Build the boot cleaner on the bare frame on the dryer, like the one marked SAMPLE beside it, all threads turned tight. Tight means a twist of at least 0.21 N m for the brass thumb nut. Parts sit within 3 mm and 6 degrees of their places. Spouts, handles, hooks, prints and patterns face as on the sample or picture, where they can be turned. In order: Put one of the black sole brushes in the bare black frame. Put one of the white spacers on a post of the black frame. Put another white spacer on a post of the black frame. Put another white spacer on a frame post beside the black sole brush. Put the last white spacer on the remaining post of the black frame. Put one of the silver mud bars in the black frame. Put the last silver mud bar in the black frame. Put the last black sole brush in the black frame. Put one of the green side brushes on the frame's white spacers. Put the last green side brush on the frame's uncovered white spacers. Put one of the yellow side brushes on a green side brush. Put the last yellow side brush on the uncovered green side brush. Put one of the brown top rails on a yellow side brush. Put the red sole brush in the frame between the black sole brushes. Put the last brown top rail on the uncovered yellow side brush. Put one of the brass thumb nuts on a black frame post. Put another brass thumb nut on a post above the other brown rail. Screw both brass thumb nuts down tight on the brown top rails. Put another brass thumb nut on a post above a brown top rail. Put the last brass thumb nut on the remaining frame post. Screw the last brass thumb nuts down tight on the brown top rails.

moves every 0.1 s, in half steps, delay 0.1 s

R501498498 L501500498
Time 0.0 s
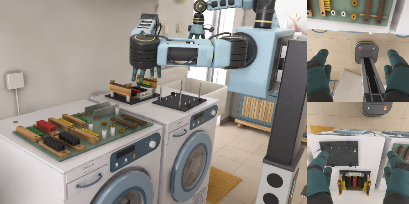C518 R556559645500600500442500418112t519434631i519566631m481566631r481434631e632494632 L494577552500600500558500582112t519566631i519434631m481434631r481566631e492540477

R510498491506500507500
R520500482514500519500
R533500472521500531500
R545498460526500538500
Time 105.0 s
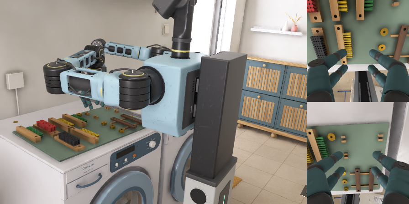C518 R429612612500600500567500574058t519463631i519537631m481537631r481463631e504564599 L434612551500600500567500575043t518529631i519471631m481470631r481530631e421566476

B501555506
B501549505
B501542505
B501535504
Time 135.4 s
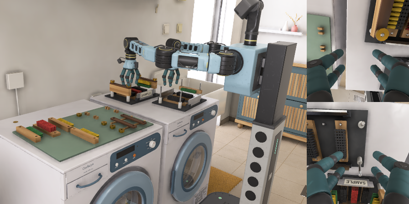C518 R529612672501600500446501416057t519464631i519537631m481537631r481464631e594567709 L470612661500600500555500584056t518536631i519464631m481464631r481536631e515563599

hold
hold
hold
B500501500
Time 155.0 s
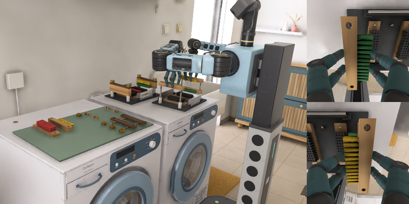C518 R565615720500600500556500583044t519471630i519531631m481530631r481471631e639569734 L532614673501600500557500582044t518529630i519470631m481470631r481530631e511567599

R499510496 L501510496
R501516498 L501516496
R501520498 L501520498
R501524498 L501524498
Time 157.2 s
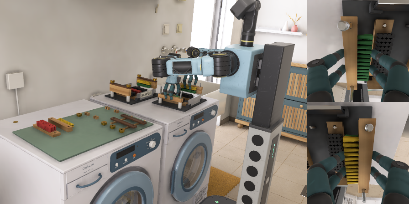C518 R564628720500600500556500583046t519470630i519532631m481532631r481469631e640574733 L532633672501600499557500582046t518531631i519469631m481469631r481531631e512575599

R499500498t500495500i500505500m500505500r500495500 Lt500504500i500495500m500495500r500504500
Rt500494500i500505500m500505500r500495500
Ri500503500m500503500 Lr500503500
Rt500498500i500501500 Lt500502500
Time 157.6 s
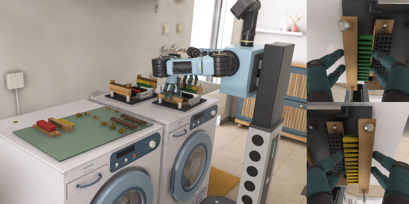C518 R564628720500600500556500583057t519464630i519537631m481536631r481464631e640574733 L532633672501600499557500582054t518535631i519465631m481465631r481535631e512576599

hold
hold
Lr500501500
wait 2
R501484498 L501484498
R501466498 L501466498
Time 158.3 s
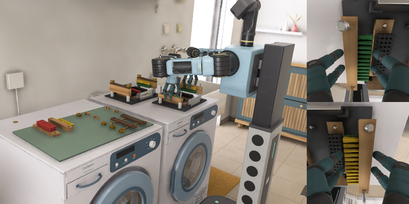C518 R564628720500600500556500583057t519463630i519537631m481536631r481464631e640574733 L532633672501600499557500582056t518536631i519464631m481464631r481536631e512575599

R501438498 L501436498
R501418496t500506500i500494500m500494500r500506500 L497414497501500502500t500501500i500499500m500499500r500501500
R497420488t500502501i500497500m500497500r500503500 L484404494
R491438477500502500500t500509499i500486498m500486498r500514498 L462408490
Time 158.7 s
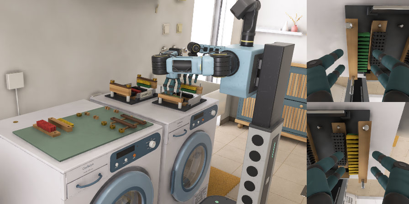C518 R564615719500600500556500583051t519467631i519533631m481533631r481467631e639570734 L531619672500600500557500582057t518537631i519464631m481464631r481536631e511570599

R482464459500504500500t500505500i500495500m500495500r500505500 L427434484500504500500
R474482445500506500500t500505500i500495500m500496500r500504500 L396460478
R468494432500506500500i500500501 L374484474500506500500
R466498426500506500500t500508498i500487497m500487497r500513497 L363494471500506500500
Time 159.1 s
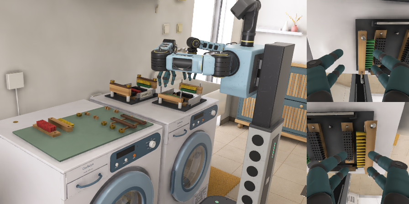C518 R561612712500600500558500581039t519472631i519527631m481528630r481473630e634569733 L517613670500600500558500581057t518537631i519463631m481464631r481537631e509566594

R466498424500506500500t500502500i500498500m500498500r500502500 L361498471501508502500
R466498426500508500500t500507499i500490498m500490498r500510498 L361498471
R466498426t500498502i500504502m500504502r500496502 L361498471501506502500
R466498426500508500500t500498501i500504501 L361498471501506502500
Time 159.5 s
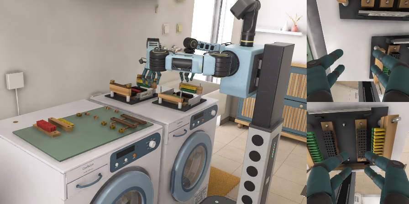C518 R555612700500600500561500579026t519478630i519520630m481520629r481480629e624570730 L495612666501600500561500579057t518537631i519463631m481464631r481537631e508566590

R469500428500506500500 L361500471501508502500
R469500430498506501500 L368500474
R475500443498506501500 L391500477501506502500
R483498457m500501500r500499500 L420500483
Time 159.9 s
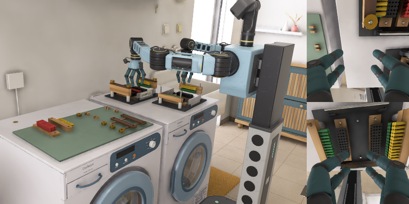C518 R550612689500600500564500577034t519475631i519525631m481525631r481475631e615570726 L473612661501600500564499577057t518537631i519463631m481464631r481537631e509564594

R493498475 L455498490
R499498488 L480498495
hold
hold
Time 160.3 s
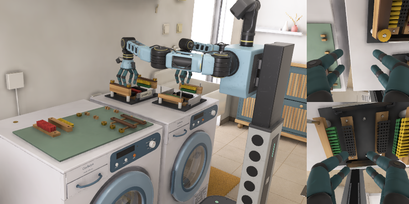C518 R548612686500600500565500576035t519475631i519525631m481525631r481475631e613570725 L467612660501600500565499576057t518537631i519463631m481464631r481537631e510564597

hold
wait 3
R502500501 L506500500
hold
hold
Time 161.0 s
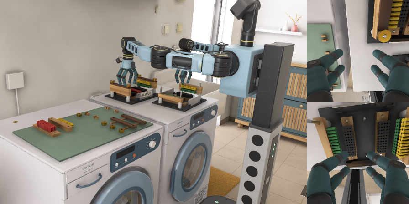C518 R548612686500600500565500576035t519475631i519525631m481525631r481475631e613570725 L467612660500600500565500576057t518537631i519463631m481464631r481537631e510564597

L504498499
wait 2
B500502500
B500507500
B500516500
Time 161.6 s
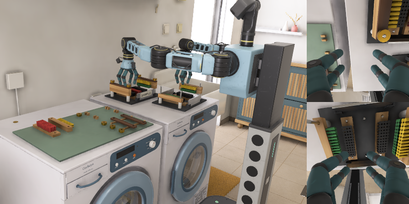C518 R548612686500600500565501576035t519475631i519525631m481525631r481475631e613570724 L467612660500600500565500576057t518537631i519463631m481464631r481537631e509564596

B500525500
B500533500
B500541500
B500548500
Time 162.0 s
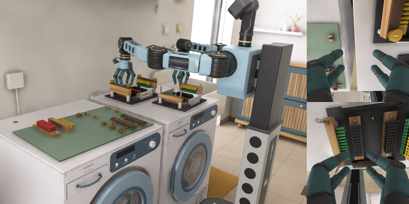C518 R541612678500600500565500576035t519475631i519525631m481526631r481475631e605570714 L460612652500600500565500576057t518537631i519463631m481464631r481537631e501564586

B500554500
B500558500
B500563500
B500566500
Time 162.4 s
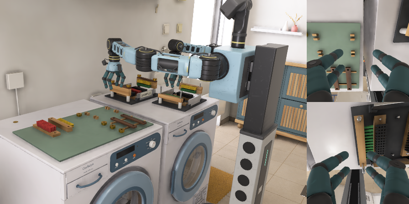C518 R525612657500600500565500576035t519475631i519525631m481526631r481475631e590570696 L444612631500600500565500576057t518537631i519463631m481464631r481537631e487564567

B500568500
B500569500
B500569500
B500568499
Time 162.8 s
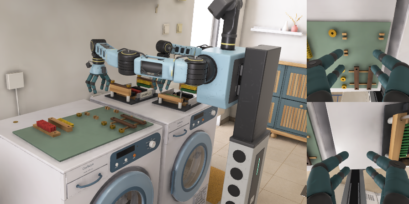C518 R510612638500600500565500576035t519475631i519525631m481526631r481475631e573570673 L428612612500600500565500576057t518537631i519463631m481464631r481537631e469564545

B500565499
B500562500
B500557500
B500552500
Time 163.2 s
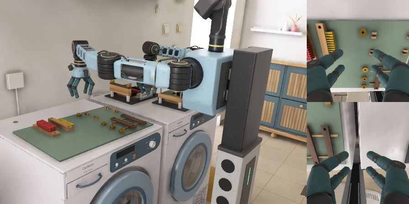C518 R493612616500600500565500576035t519475631i519525631m481526631r481475631e557570653 L412612590500600500565499576057t518537631i519463631m481464631r481537631e453564525

B500545500
B500538500
B500530500
B500522500
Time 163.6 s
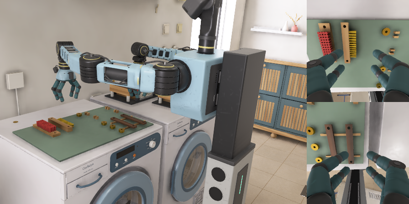C518 R482612602500600500565500576035t519475631i519525631m481525631r481475631e547570640 L401613576500600500565499576057t518537631i519463631m481464631r481537631e443564512

B500514500
hold
hold
hold
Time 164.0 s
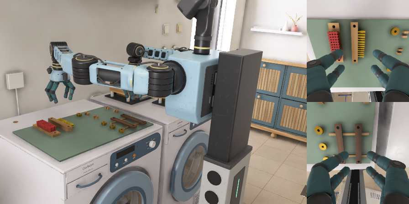C518 R479612599500600500565500576035t519475631i519525631m481525631r481475631e545570638 L398612573500600500565499576057t518537631i519463631m481464631r481537631e441564509

hold
hold
R501502496 L501502496
R501514498 L502514493
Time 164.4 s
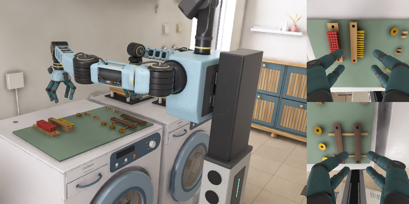C518 R479612599500600500565500576035t519475631i519525631m481525631r481475631e545570638 L398612573500600500565500576057t518537631i519463631m481464631r481537631e441564509

R501532498 L504532493
R502560499 L504560493
R502582499 L503582495
R504582499 L503582497
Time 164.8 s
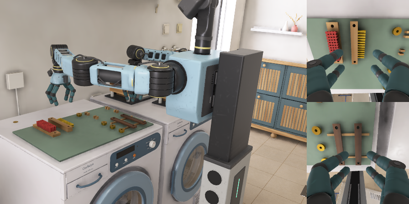C518 R479620599500600500565500576035t519475631i519525631m481526631r481475631e545573637 L398620572500600500565500576057t518537631i519463631m481464631r481537631e440567508

R504566499 L503566497
R504540499 L504538499
L503518497
hold
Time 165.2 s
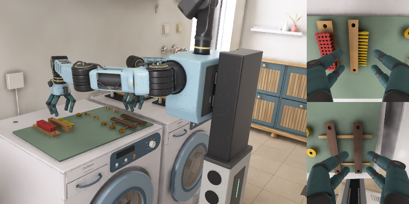C518 R479629599500600500565500576035t519475631i519525631m481526631r481475631e546577637 L398629572500600500565500576057t518537631i519463631m481464631r481537631e441571508

hold
hold
R502506499500498500500 L504506501
R502514499 L505514503
R502532499 L507530502
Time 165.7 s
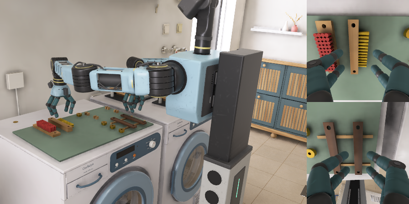C518 R479630599500600500564500576035t519475631i519525631m481526631r481475631e546577637 L398630572500600500565500576057t518537631i519463631m481464631r481537631e441572508

R502546499 L504544501
R502556499 L504556499
R502556499 L501558498
R504548499 L503548497
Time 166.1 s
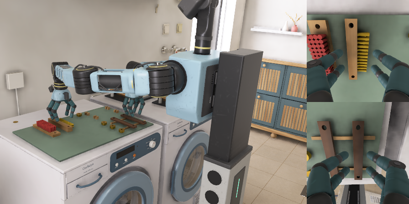C518 R479637599500600500564500577035t519475631i519525631m481526631r481475631e546581636 L398637573500600500565500576057t518537631i519463631m481464631r481537631e442575509

R502534499 L503534497
L504518499
hold
hold
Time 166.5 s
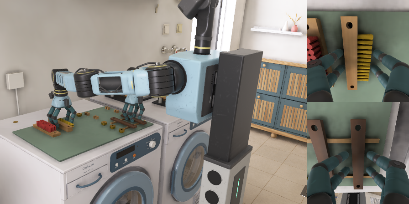C518 R479642599500600500564500577035t519475631i519525631m481526631r481475631e546583636 L398643573500600500565500576057t518537631i519463631m481464631r481537631e442577510

Rt500505500i500495500m500495500r500505500 Lt500495500i500505500m500505500r500495500
hold
Rt500505500m500495500r500505500 Lt500495500i500505500r500495500
Rt500505500i500495500m500495500r500505500 Lt500495500i500505500m500505500r500495500
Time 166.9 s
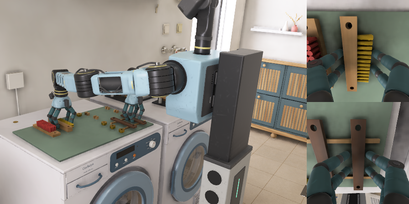C518 R479642599500600500564500577027t519479631i519521631m481522631r481478631e546583636 L398643573500600500565500576050t518533631i519467631m481467631r481533631e442577510

Rt500505500i500495500m500495500r500505500 Li500505500r500495500
Rt500505500m500495500r500505500 Lm500505500r500495500
Rt500503499i500495498m500494498r500505498 Lt500489498i500518496m500518496r500483496
Rt500511496i500482493m500482493r500517493 Lt500481495i500530491m500530491r500471491
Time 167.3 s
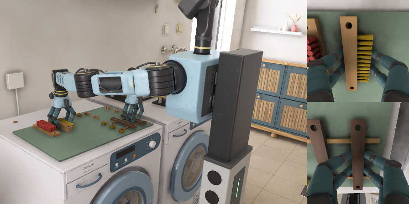C518 R479642599500600500564500577021t519482632i519519631m481519632r481482632e546583636 L398643573500600500565500576047t518531631i519468631m481468631r481531631e442577510

Rt500518492i500471486m500472486r500528486 Lt500478493i500534487m500533488r500467488
Rt500520490i500469484m500469483r500531484 Li500533488
hold
Lt500480494
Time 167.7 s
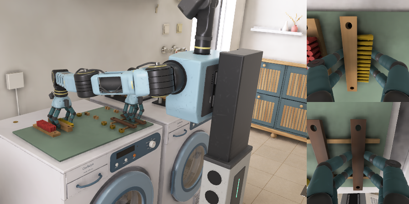C518 R479642599500600500564500577018t519484630i519518631m481517631r481483631e546583636 L398643573500600500565500576044t518529630i519470631m481470631r481530631e442577510

hold
hold
R502484499 L503484497
R502466499 L503464497
R502434499 L503432497
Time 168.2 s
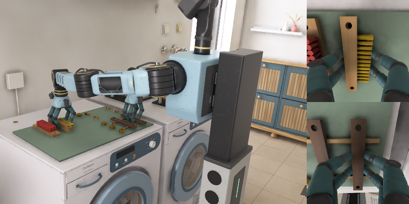C518 R479641599500600500564500577018t519484630i519518631m481517631r481483631e546582636 L398641573500600500565500576044t518529630i519470631m481470631r481530631e442576509

R504408501 L508408500
R510390512 L526388503500498500500
R517386524500498500500 L548384507
R526394540500496500500 L579390515500496500500
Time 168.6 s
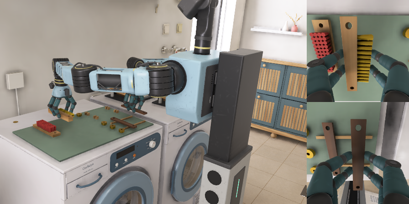C518 R481623601499600500564501577018t519484630i519518631m481517631r481483631e547575638 L402623573500600501564500577044t518529630i519470631m481470631r481530631e440570506

R532408555 L603404518500496500500
R538436568500496500500 L626430524500494500500
R542462575499494498500 L638456525499494498500
R545484579 L645478527499494498500
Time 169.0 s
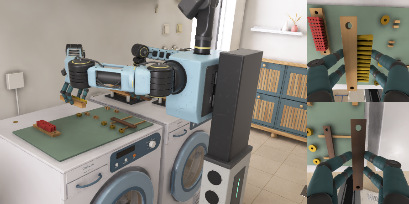C518 R486613612500600499562501579018t519484630i519518631m481517631r481483631e555570642 L421612577499600501562500578044t518529630i519470631m481470631r481530631e439566502

R546494580499494498500 L648490528499494498500
R545498579502494499500 L648498528499494498500
R545498579 L648500528499494498500
R545498579502494499500 L648500528499494498500
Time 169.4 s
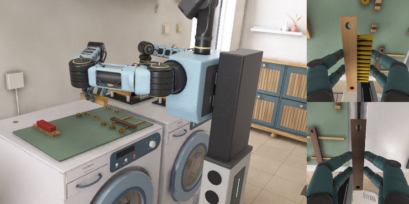C518 R493612623500600499560501580018t519484630i519518631m481517631r481483631e565570645 L442612582499600501560500580044t518529630i519470631m481470631r481530631e439566505

R542498575 L643500526
R537500562500496500500 L619500522499496498500
R528498546 L589500514
R516498527 L552500508
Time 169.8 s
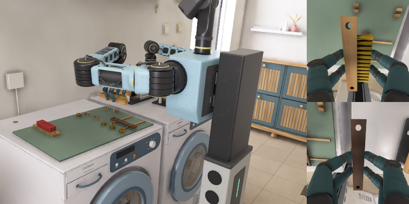C518 R499612635500600499558501582018t519484630i519518631m481517631r481483631e574570646 L463612586499600500558500582044t518529630i519470631m481470631r481530631e442566512

hold
hold
L503498497
hold
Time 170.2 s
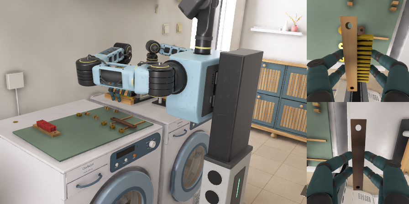C518 R499612636500600499558501582018t519484630i519518631m481517631r481483631e575569646 L465612586500600500557500582044t518529630i519470631m481470631r481530631e443567513

hold
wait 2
R498498494 L499500496
hold
Rt500518492i500469483
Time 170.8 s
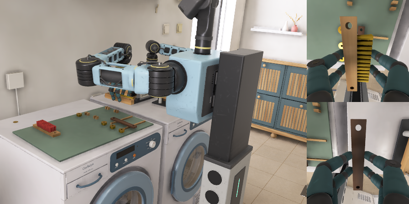C518 R499612636500600499558501582018t519484630i519518631m481517631r481483631e574569646 L465612586500600500558500582044t518529630i519470631m481470631r481530631e442567513

hold
hold
B500498500
B500493500
B500485500
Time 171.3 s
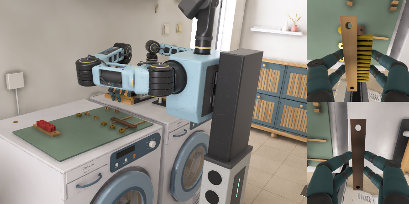C518 R499612636500600500558500582018t519484630i519517631m481517631r481483631e575569647 L465612586500600500558500582044t518529630i519470631m481470631r481530631e443567514

R504500501 B500476501
B500468501
B500460501
B500454501
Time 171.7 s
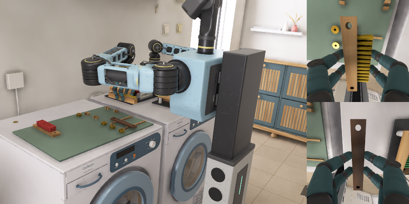C518 R506612644500600500557500582018t519484630i519517631m481517631r481483631e582569657 L471612594500600501557500582044t518529630i519470631m481470631r481530631e451567523

B500448501
L502498499 B500443501
B500439501
B501436502
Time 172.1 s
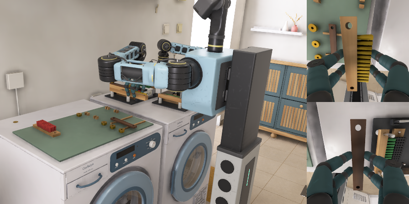C518 R519612661500600500557500582018t519484630i519517631m481517631r481483631e596569675 L484612611500600500557500582044t518529630i519470631m481470631r481530631e465567541

B501434502
B500433502
B500433501
B500434501
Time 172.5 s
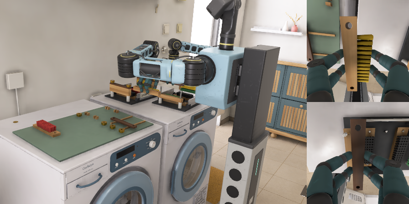C518 R535612683500600499557501582018t519484630i519517631m481517631r481483631e612569697 L501612633500600500557500582044t518529630i519470631m481470631r481530631e482567562

B500436502
B500440502
B501444501
B501449501
